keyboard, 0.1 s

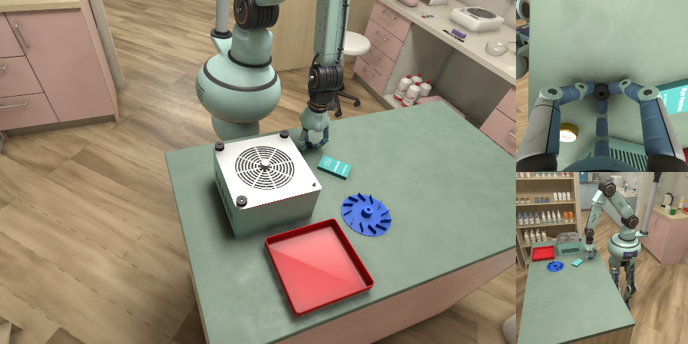R 218 686 762, 0 100 0, 25 0 -97, 22, tips 0 -21 144, 17 10 144, -15 9 143. Base. Camera 1560, 5 74 67, 100 -7 0

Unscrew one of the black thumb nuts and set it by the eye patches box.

> r7 e1 z15
